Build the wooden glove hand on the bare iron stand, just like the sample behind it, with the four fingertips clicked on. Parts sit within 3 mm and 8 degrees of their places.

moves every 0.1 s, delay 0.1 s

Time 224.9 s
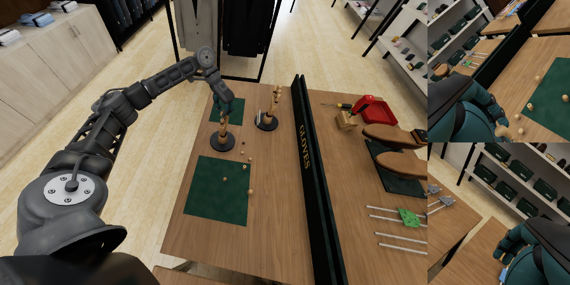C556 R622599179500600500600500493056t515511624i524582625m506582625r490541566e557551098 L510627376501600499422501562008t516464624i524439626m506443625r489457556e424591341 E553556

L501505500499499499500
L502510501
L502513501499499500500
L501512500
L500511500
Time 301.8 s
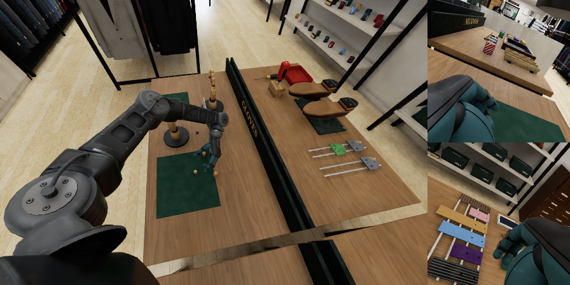C557 R619599177500600500600500492056t515511624i524582625m506582625r490541566e554551097 L484669334429554455446500584080t515505625i520400626m504421623r490460565e449591342 E553556

Lt500504499m502482500
hold
hold
L498499499502500496500t500495501i500503500m500506500
L495497498505500492500t500489501i500509500m500512500
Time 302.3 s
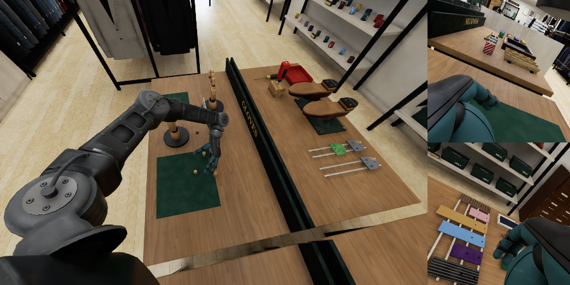C557 R620599177500600500600500492056t515511624i524582625m506582625r490541566e554551097 L484669334429554455446500584096t515512623i523399626m507394625r490460565e449591342 E553556

L492496497508500488500t500485501m500512500
L491496496509501485500t500487500i501505498m500512500
L492497496510501483500t500488500i501507499m500512500
L492497496511501483500t500487500i500511500m500512500
L491498496511500483500t500487500i500512500m500512500
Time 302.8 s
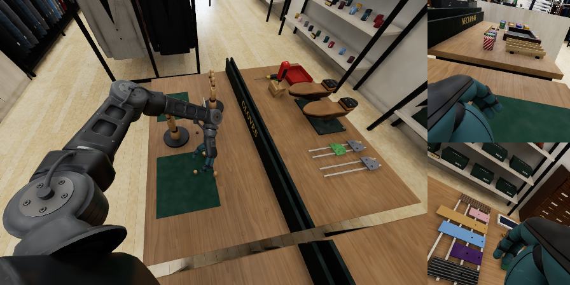C557 R620599177500600501600500492056t515511624i524582625m506582625r490541566e554551097 L481668333444576465448500585065t515492624i524412625m507414625r490460565e433584344 E553556

L491499496511500482500t500489500i500512500m500512500
L492501496511500482500t500491500i500512500m500512500
L493502496511501482500t500499500i500505500m500501500
L493504496511501482500t500497499i500502499m500502499
L493506497510501483500t500497500i500504500m500504500
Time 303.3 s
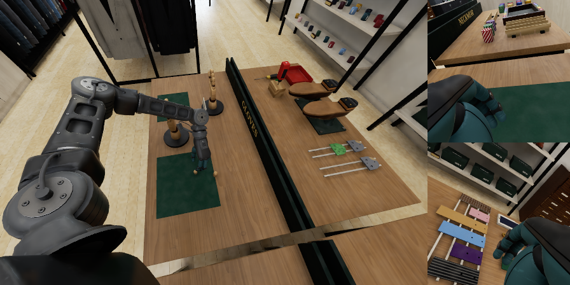C557 R620599177500600501600500492056t515511624i524582625m506582625r490541566e554551097 L478669332471594483449500586037t515479624i524428626m507427625r490460565e413578341 E553556

L494507498510501483500m500505500
L496507498509500484500t500497500
L497506498508500487500t500496499m500502499
L498504499506500491500t500501500i500501500m500501500
Lt500497499i500503499m500502499
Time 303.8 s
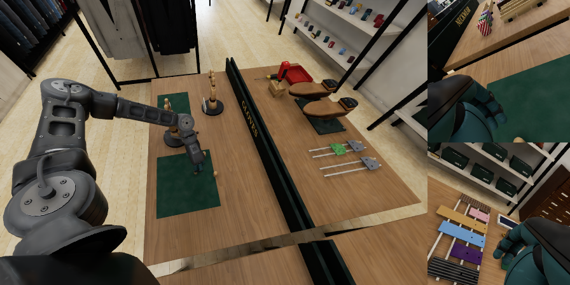C557 R619599177500600500600500492056t515511624i524582625m506582625r490541566e554551097 L476672331498600499449500586027t515474624i524432626m507432625r490460565e399575335 E553556

L500501500t501493499i499505499m500504499r500499498
Lt501489498i499505499m500505499r500500497
Lt500502501i500498501m500498501r500500501
L500502499i501496501
L499511498
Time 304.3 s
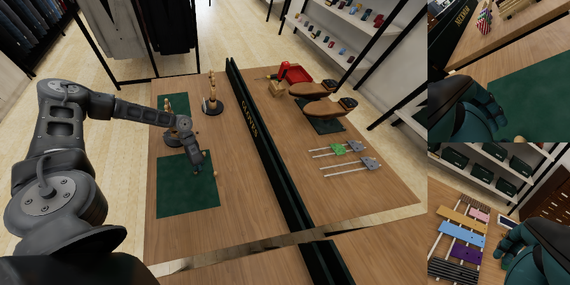C557 R619599177500600500600500492056t515511624i524582625m506582625r490541566e554551097 L476673331500600500449500586020t516469623i523435625m507434625r490460565e397575334 E553556

L497520497
L497525497
L498524497t500494500i500506500m500505500
L500520499t500494500
L500514500i500506500m500505500
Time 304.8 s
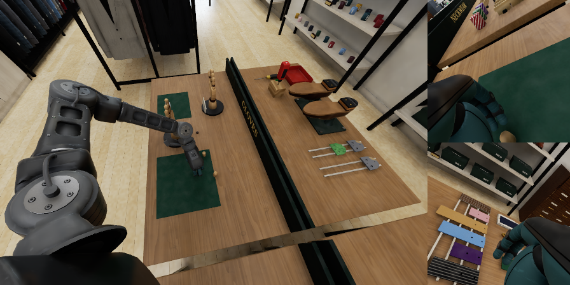C557 R620599177500600500600500492056t515511624i524582625m506582625r490541566e554551097 L475683330499600500449500586022t515471624i524435626m507434625r490460566e401577336 E553556

L500507500t500496500i500506500m500505500
Lt500496500i500506500m500505500
Lt500496500i500507500m500505500
Lt500497499i499503499m500502499
Lt501489496i498505497m499504497r500500498
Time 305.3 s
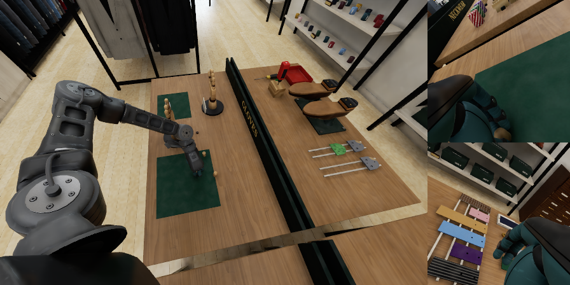C557 R620599177500600500600500492056t515511624i524582625m506582625r490541566e554551097 L475686330500600500449500586011t515467625i525443627m507440626r490460566e402579336 E553556

Lt502482493i498507496m499507496r500500497
Lt502481493i498508496m499508496
Li498509497r500500497
Li498509497r500500497
hold
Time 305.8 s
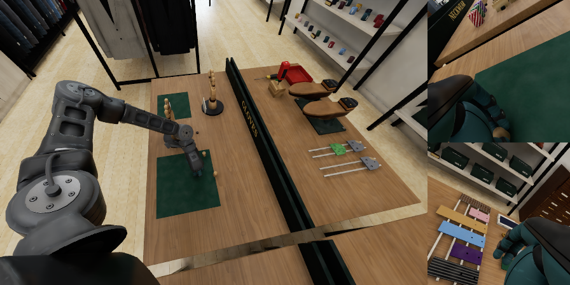C557 R619599177500600500600500492056t515511624i524582625m506582625r490541566e554551097 L475686330500600500449500586009t515465624i524442625m505440625r490460562e402579336 E553556

Lt501488496i499507497m500507497
Lt500496499i500502499m500502499r500500501
Lt500501500i500499500m500499500
Lt500503500i500496500m500497500
Lt500505500i500495500m500495500
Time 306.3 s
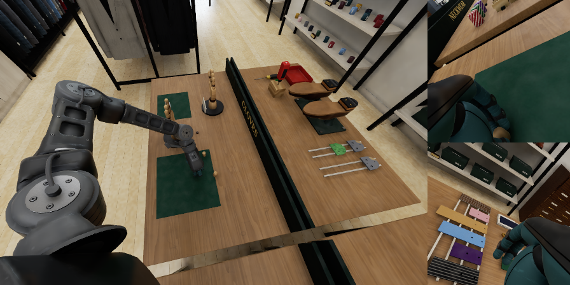C557 R619599177500600500600500492056t515511624i524582625m506582625r490541566e554551097 L475686330500600500449500586011t515466624i524441625m505439625r490460562e402579336 E553556

Lt500507500i500491500m500493500r500500502
Lt500505500i500494500m501496500r500500503
Lr500500503
Lr500500502
hold
Lr500500501
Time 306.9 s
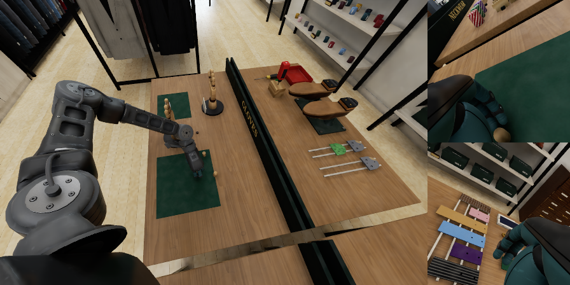C557 R619599177500600500600500492056t515511624i524582625m506582625r490541566e554551097 L475686330500600500449500586025t515473624i524433625m506433625r490460566e402579336 E553556

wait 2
L501500501
L502500501t500497500i500504500m500504500
hold
Li500504500m500504500
Lt500497500i500504500m500505500
Li500504500
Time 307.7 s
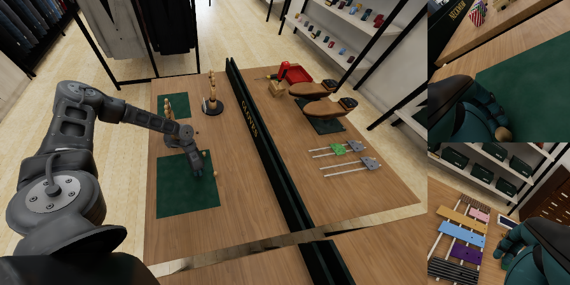C557 R619599177500600500600500492056t515511624i524582625m506582625r490541566e554551097 L476686330500600500449500586019t515471624i524437625m506437625r490460566e403579337 E553556

Lt500497500i500504500m500505500
Lt500497500i499504500m500505500
Lt500502500i499505500m500505500
Lt500498499i499501499m500501499
Lt501490497i499503498m499503497r500500498
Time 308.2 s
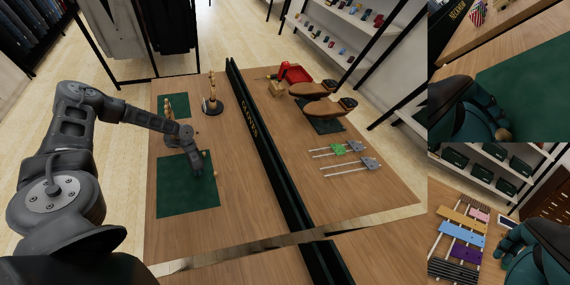C557 R620599177500600500600500492056t515511624i524582625m506582625r490541566e554551097 L476685330500600500449500586012t515469624i524442626m507443626r490460566e403579337 E553556

Lt502481495i499505498m499505497r500500497
Lt502481494i499507498m499507497
Lt501484495i499509497r500500497
Li498511496m500508497r500500497
hold
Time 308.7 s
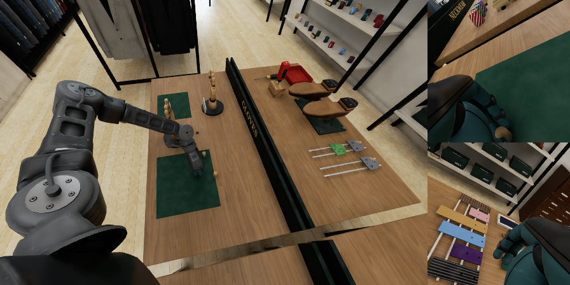C557 R619599177500600500600500492056t515511624i524582625m506582625r490541566e554551097 L476685330500600500449500586008t516466623i524441625m505443625r490460562e403579337 E553556

Lr500500497
hold
Lt500484495r500499497
hold
hold
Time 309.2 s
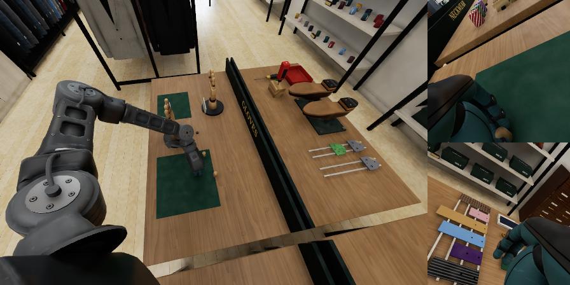C557 R620599177500600500600500492056t515511624i524582625m506582625r490541566e554551097 L476685330500600500449500586008t516466624i524442625m506444625r490460558e403579337 E553556

L500489501500499499500r500499499
L500478504500498499500
L502466512500494500500
L504460521500490500500r499499499
L505455530500487500500
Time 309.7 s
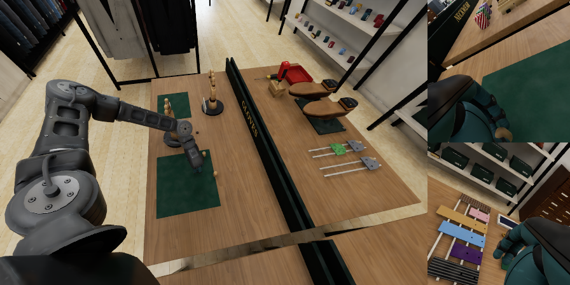C557 R619599177500600500600500492056t515511624i524582625m506582625r490541566e554551097 L476678332500600500446500584008t515466624i524442625m506444625r490458556e399576335 E553556

L503455535499485500500
L500456539499483500500
L498457540500482500500e486496489
Re501503500 L494459540500481500500e485499489
L491459540500480500500
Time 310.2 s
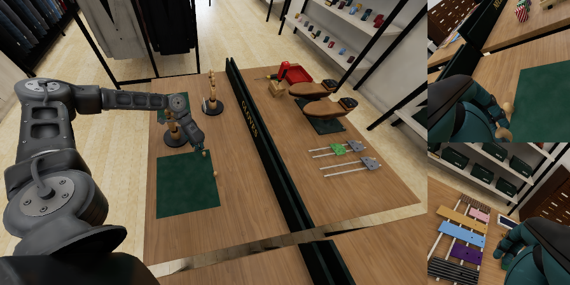C557 R620599177500600501600500492056t515511624i524582625m506582625r490541566e554551097 L477655350500600500425500567008t515466624i524442625m506444625r489457556e390572330 E553556

L487459539499480500500
L483462538499480500500
L479462538500481500500
L475462536500481500500
L471463534500482500500
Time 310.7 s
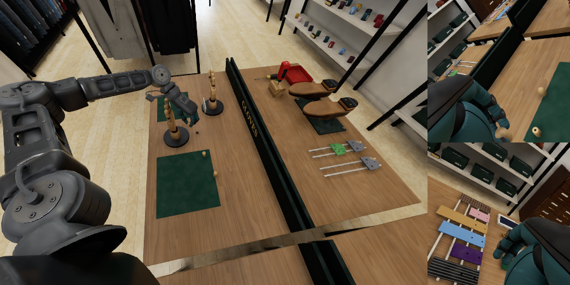C557 R619599177500600501600500492056t515511624i524582625m506582625r490541566e554551097 L471635369501600499407501537008t515466624i524442625m506444625r489457556e384571325 E553556

L467464532500482500500
L463467529500484500500
L461471526500485500500
L463479520500489500500e491502491
Re499497500 L469488515500492500500e493504492
